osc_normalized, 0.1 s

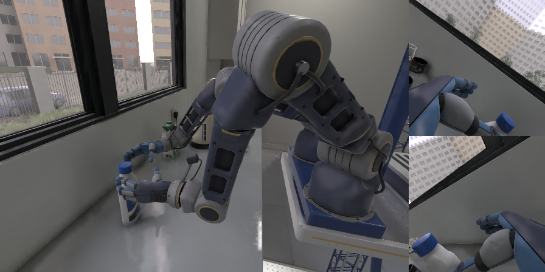R 835 80 183, -3 98 -21, 100 3 0, 81, tips 13 -10 103, 18 89 104, 3 90 105, -11 90 102. L 720 254 237, 77 -64 -5, -64 -77 0, 81, tips 13 10 103, 18 -89 104, 3 -89 105, -11 -90 102. Camera 442 655 535, 23 -90 -37, -97 -25 2

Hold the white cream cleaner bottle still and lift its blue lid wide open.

[-0.027, 0.048, -0.035, 0.002, 0.004, -0.007, -0.93, 0.000, 0.000, 0.000, 0.000, -0.009, 0.001, 0.000, 0.000, 0.000, 0.000, 0.000, 0.000, 0.013, -0.006, -0.009, 0.000, 0.000, 0.000, -1.00, 0.000, 0.000, 0.000, 0.000, 0.000, 0.000, 0.000, 0.000, 0.000, 0.000, 0.000, 0.000]
